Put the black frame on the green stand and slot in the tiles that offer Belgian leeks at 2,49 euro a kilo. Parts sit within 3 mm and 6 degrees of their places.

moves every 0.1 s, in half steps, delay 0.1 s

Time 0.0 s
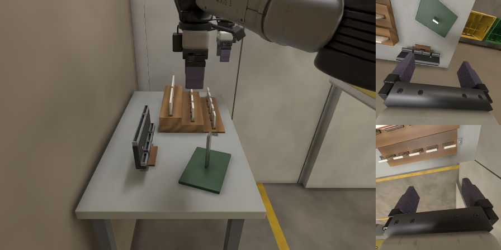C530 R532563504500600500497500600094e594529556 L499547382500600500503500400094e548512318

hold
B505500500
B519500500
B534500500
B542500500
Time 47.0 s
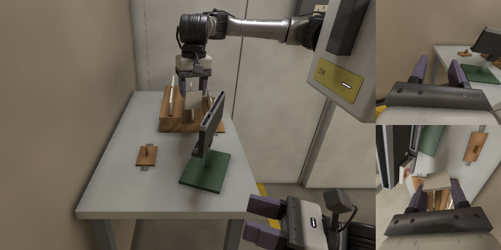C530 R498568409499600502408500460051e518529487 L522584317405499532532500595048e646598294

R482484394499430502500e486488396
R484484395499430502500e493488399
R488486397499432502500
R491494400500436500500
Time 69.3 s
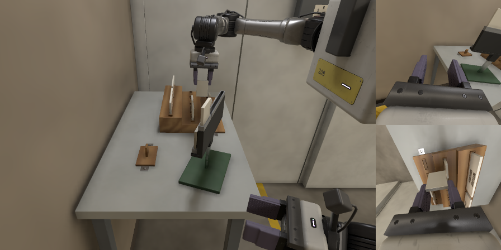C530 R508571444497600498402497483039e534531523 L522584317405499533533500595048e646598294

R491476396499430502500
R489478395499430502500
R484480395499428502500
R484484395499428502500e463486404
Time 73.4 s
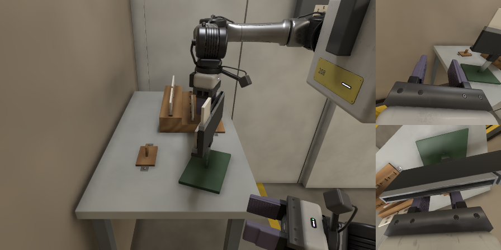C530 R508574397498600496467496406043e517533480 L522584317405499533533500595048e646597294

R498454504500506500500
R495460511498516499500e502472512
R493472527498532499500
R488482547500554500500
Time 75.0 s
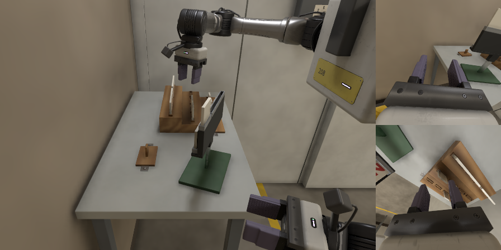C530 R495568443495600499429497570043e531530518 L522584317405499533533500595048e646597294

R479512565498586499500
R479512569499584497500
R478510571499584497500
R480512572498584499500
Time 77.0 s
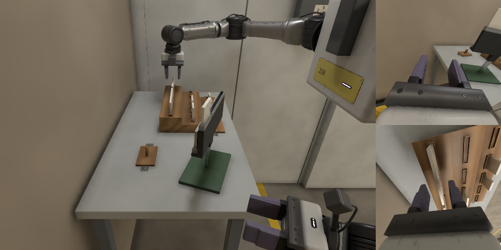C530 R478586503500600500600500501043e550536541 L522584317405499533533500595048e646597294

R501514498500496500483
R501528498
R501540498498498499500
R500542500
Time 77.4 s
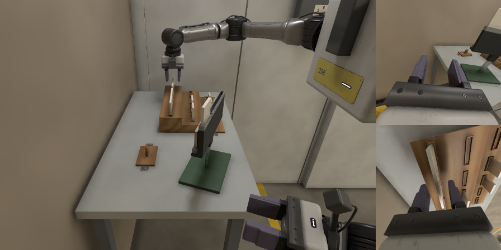C530 R478591503500600500600500503033e550539540 L522584317405499533533500595048e646597294

R500534500
R500520500
R500510500
hold
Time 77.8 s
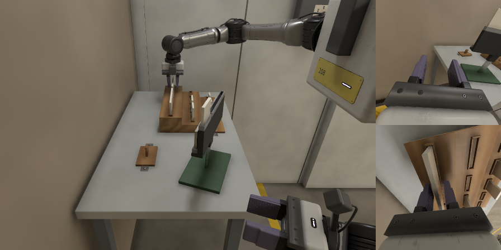C530 R478597503500600500600500503026e550541540 L522584317405499533533500595048e646597294

hold
hold
R500500500500500500474
hold
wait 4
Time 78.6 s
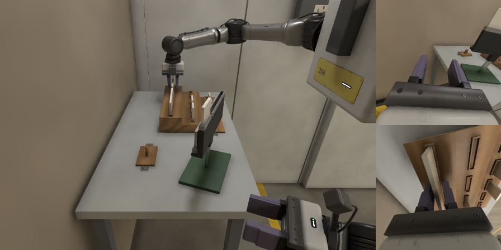C530 R478597503500600500600500503014e550541540 L522584317405499533533500595048e646597294

hold
hold
R500490500
R501472498
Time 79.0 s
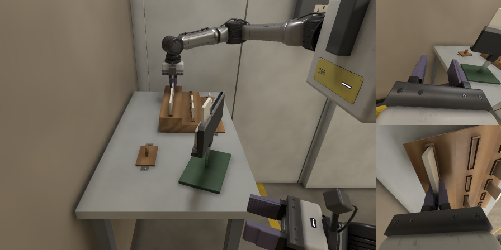C530 R478597503500600500600500503006e550541540 L522584317405499533533500595048e646597294

R502456490500494500500
R508446477500482500500
R515444454500466500500
R525448428500448500500e488474493
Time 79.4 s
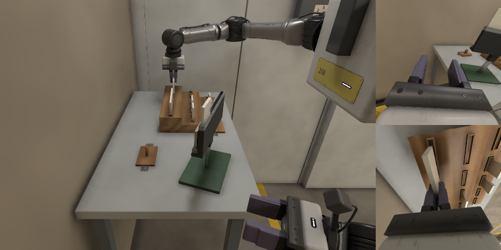C530 R480587499500600500599500513006e550537540 L522584317405499533533500595048e646597294

R530456411500434500500
R530460406500430500500
R530462404500428500500
R529464402501424498500
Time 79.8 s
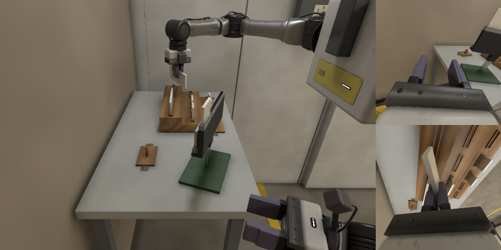C530 R486577480500600500581500558006e544533535 L522584317405499533533500595048e646598294

R528466401499422497500
R527466403498422499500e457480453
R527468403500422500500
R527468403500422500500
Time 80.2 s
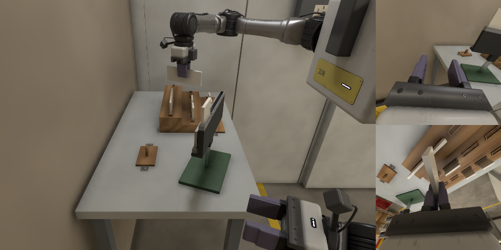C530 R493569458500600500534500594006e535530525 L522584317405499532532500595048e646597294

R528468401500422500500
R528466401500422500500
R527466403501422498500
R527468403499422497500
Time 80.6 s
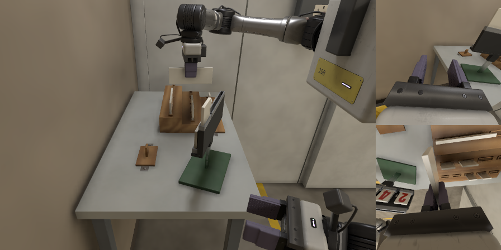C530 R499562437500600501475499597006e526527510 L522584317405499532532500595048e646597294

R529468402498424499500e467480420
R531468402500424500500e471476420
R531470409500428500500e476478415
R528478414500434500500e481484422
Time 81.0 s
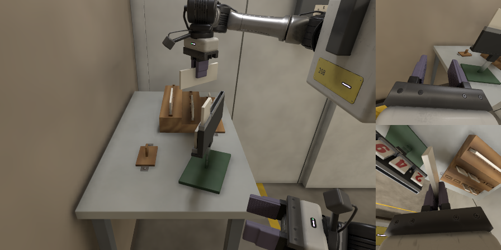C530 R506555415500600501426499567006e520522492 L522584317405499532532500595048e646597294

R524488430500446500500
R518498449498460499500
R511510470498474499500
R506516487
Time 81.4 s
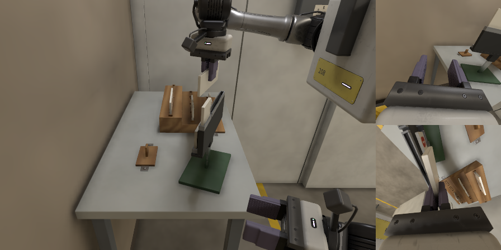C530 R510553402500600501406500535006e518522481 L522584317405499533533500595048e646597294

R501514498
hold
hold
R500500500
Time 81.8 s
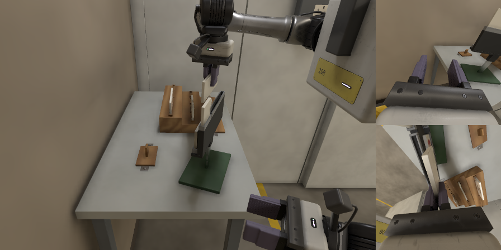C530 R511556401500600501406500533006e518523481 L522584317405499533533500595048e646597294

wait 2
R501500498
R504502495
R506502492
R507502490500498500500
R507502490
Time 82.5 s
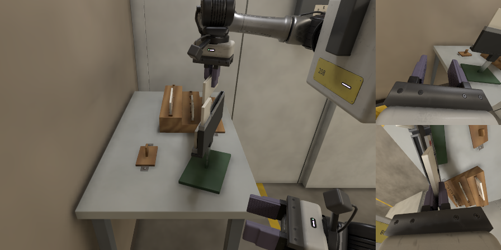C530 R512556399500600501406500533006e517523479 L522584317405499533533500595048e646597294

R506502492
R508500492
R508502491
R507502490
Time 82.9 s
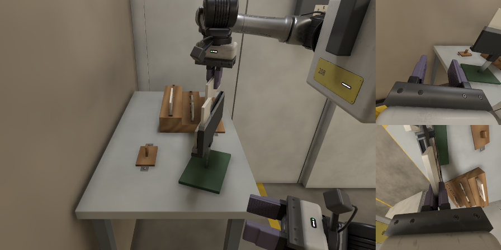C530 R513557398500600501405500532006e517523477 L522584317405499533533500595048e646597294

R506502492
R506502492
R506502492
R505504493
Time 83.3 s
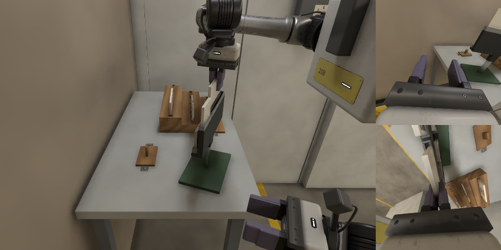C530 R515557396500600501405500532006e517523476 L522584317405499533533500595048e646597294

R504508495
R503510499
R500510500
R498512499
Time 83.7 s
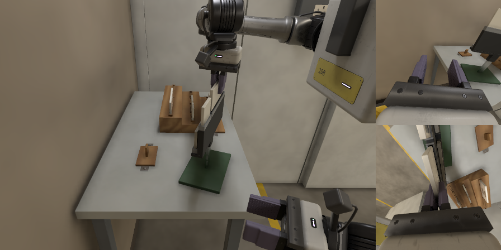C530 R515559395500600501405500532006e517525475 L522584317405499533533500595048e646597294

R498512499
R497510501
R499508502
R499506502
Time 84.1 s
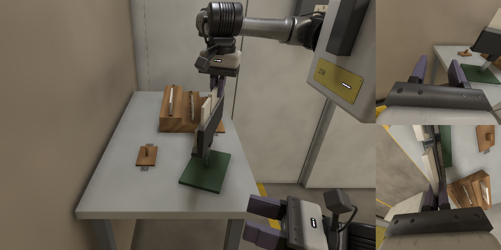C530 R515561395500600501405500532006e517526475 L522584317405499533533500595048e646597294

R500504500
hold
hold
R500502500500498500518
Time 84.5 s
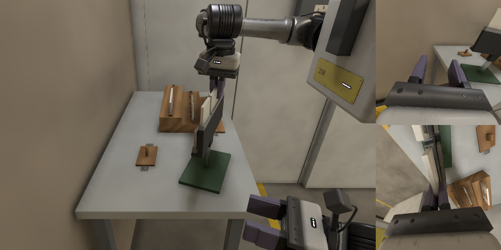C530 R515562395500600501405500532006e517526476 L522584317405499533533500595048e646597294

hold
hold
R500500500
hold
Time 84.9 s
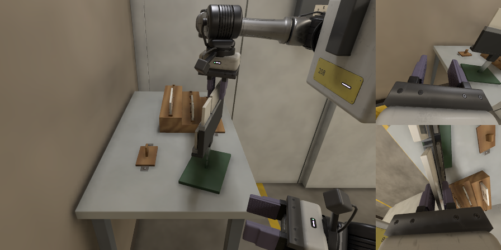C530 R515562395500600501405500531024e517527476 L522584317405499533533500595048e646597294

hold
R500490500
R500476500
R500456500
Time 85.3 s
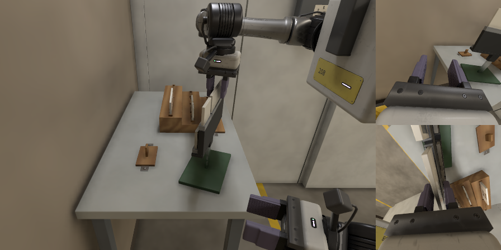C530 R515560395500600500405500531024e517525475 L522584317405499533533500595048e646597294

R500438500
R488430512e508440512
R465428535e513428530
R450434555e514448543
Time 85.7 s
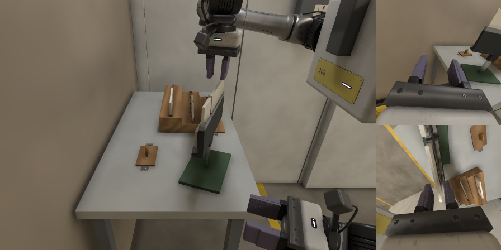C530 R512545398500600501405500531024e519513478 L522584317405499533533500595048e646597294

R447448562e516458548
R450462559e518460545
R456474551e515472537
R467484536e508490523
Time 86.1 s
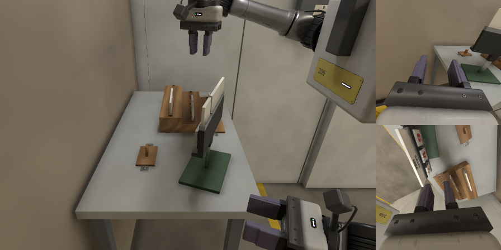C530 R501536411500600500405500531024e522506488 L522584317405499533533500595048e646597294

R480490522
R489494510
R496498505
R499500502
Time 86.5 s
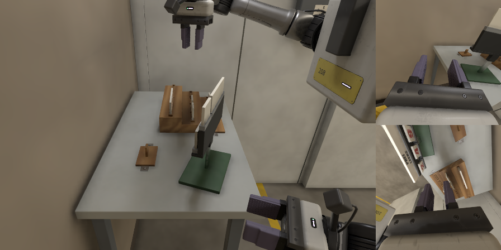C530 R498535414500600501405500531024e522505490 L522584317405499533533500595048e646597294

hold
hold
hold
hold
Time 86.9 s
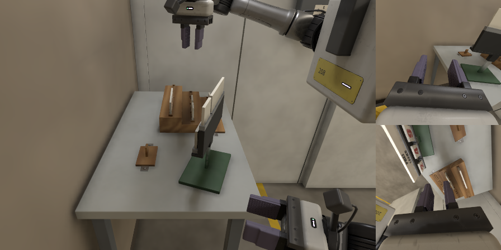C530 R498535414500600501405500531024e522505490 L522584317405499533533500595048e646597294

hold
hold
hold
hold
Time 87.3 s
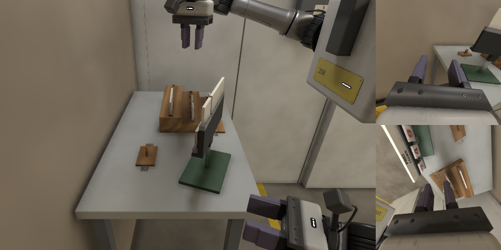C530 R498535414500600501405500531024e522505490 L522584317405499533533500595048e646597294

done
